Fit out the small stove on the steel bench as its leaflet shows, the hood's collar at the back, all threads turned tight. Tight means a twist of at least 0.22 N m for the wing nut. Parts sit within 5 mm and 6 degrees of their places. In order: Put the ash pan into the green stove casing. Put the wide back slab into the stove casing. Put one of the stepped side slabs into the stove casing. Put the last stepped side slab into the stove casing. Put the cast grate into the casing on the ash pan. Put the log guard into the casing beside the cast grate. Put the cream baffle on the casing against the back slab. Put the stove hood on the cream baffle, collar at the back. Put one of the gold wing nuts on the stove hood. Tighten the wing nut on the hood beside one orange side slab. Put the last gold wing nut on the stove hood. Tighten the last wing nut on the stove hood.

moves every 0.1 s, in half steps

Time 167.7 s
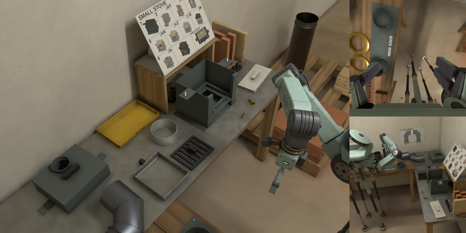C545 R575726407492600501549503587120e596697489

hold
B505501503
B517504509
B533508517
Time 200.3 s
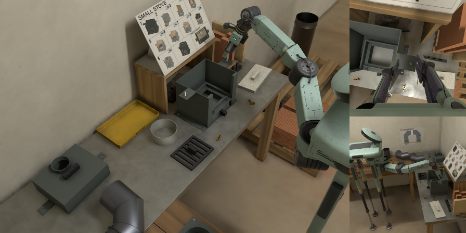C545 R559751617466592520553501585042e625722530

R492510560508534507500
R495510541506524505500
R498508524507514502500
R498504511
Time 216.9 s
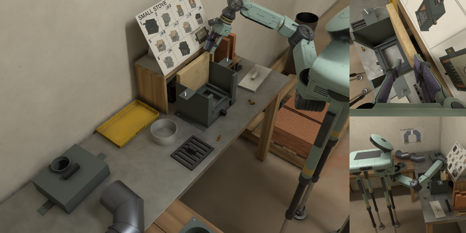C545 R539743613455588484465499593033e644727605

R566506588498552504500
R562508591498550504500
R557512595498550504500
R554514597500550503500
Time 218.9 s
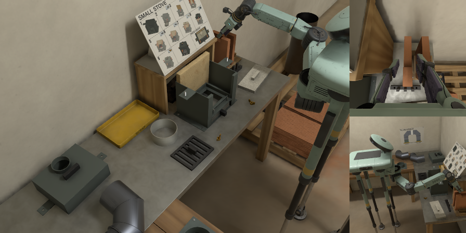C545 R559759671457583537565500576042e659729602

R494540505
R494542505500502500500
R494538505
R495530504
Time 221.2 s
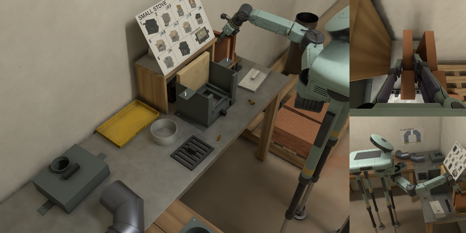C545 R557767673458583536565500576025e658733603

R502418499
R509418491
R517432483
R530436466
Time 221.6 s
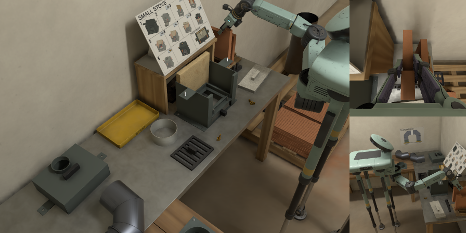C545 R559752671458583537566499575025e658726602

R541426448
R548418433
R547418426
R542420422
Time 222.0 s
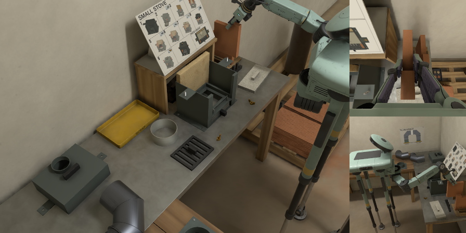C545 R569736656458583537566499575025e669718596

R539422422
R537422418
R534422414
R526426410
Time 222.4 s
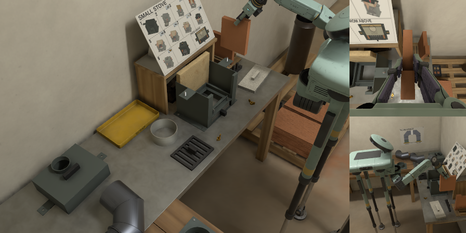C545 R576721639458583537566499576025e677710589

R516430407e517482480
R504438403e502492493
R489446399e493488498
R471458400e475490510
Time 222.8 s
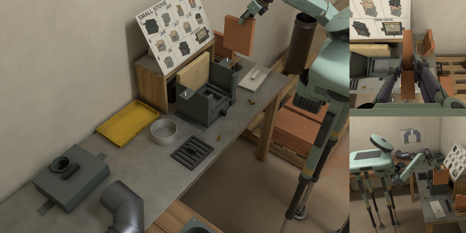C545 R576709619458583537566499575025e678706586

R459468399e462484513
R444486407e450486519
R436502413e439490525
R430520417e441488521
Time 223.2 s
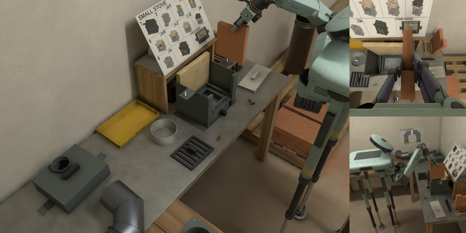C545 R563708599458583537566499575025e668703590

R431538422e445486516
R431552426e432502525
R432560431e428510527
R434568437e422520529
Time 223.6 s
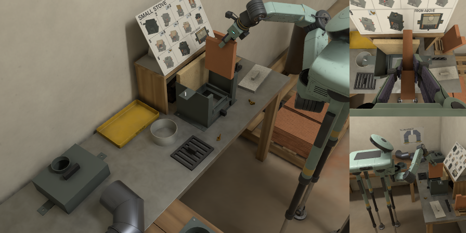C545 R549721585458583538566499575025e654703594

R438572439e418524527
R440574442e424516518
R440578445e419524517
R445574451e417534518
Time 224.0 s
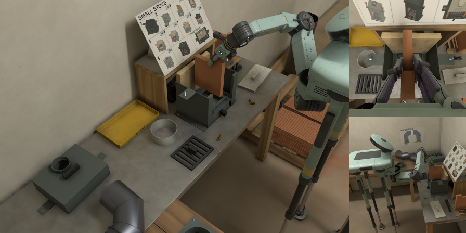C545 R536737573458582538566499575025e637707599

R454568457e427530511
R468548469e452514503
R480530480e473506500
R492508493e490500500
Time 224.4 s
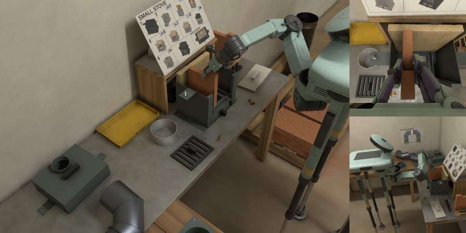C545 R529748567458583537566500576025e625711600

R499500498e498500501
Re503498500
R502494499501500502500
R500494500
R494496499502500503500
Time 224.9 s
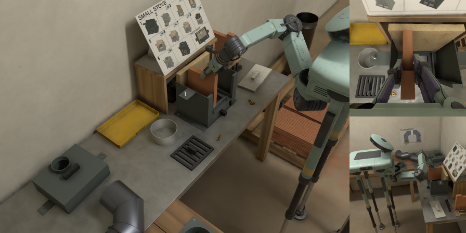C545 R529748567458583537565500576025e625711600

R489498498
R486500495
R484500492501500502500
R485500486
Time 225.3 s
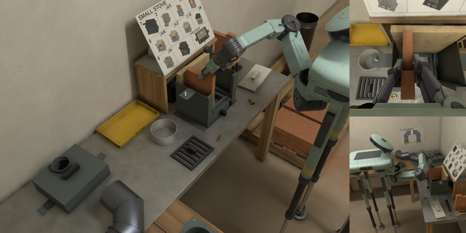C545 R526749567457582538565500576025e622711600

R484500482
R483502477
R480504473500498503500
R480504473
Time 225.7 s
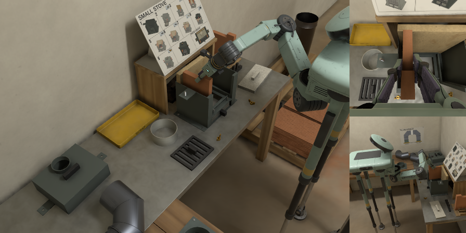C545 R522750562456582537565500576025e617710598

R483502477500500503500
R492498489
R499498496
R500504497
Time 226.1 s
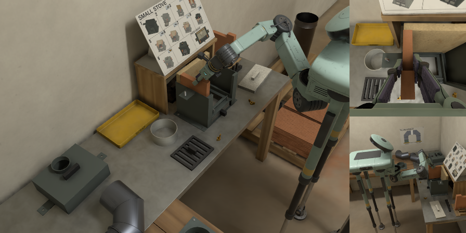C545 R520751559456582537565500576025e613709597

R502512499
R502520499
R502524499
R502522499
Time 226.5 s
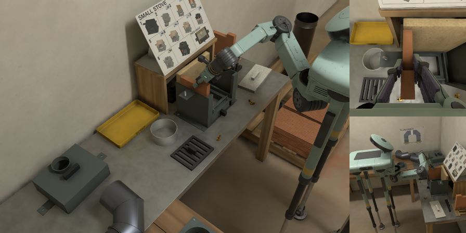C545 R520756559456582537565500576025e613711598

R502518499
R502508499
hold
hold
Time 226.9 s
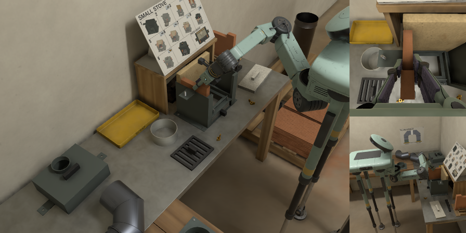C545 R520758560456582537565501576025e613712598

R500504500498500501510
R500504500498500501509
hold
R500500500500500500500
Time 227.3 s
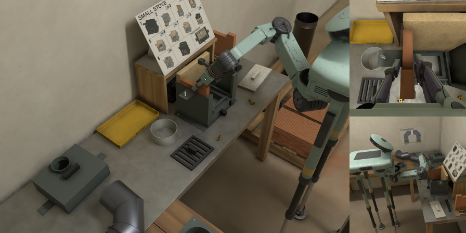C545 R520759559455582537565501576034e613713599

hold
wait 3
R503488498
R505472496
R509452496
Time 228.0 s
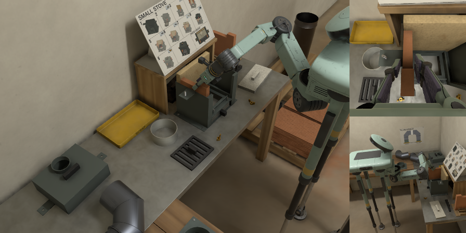C545 R520756559456582537565501576034e613711598

R511442495
R510448500
R511460509
R514474527
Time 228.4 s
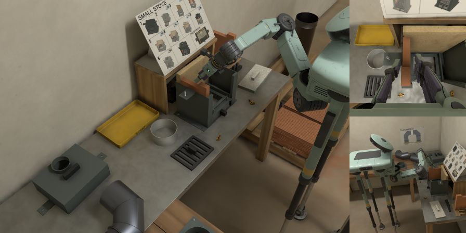C545 R523746559456582537565501576034e616708597

R519480546
R528482569
R538480589
R542482598e579536519
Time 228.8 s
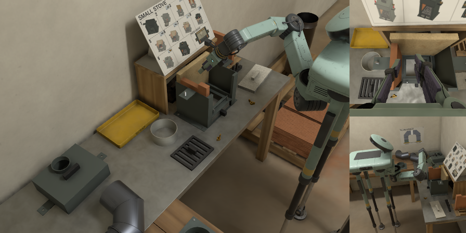C545 R528741573455582537565501576034e628711600

R541488601
R544494604500500497500
R545500603
R545506603
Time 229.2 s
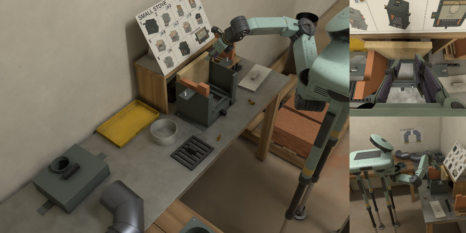C545 R538740594456582536565501576034e644719603

R543510603500500500508
R543512603
R542510605
R539506605
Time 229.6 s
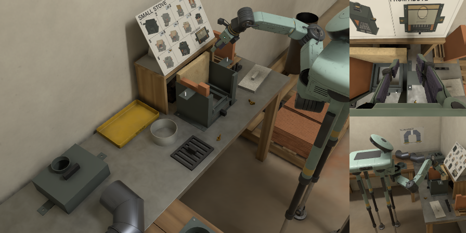C545 R547742616456582536564501576042e656726602

R538502603
R537498604502502499500
R534494604
R533496607
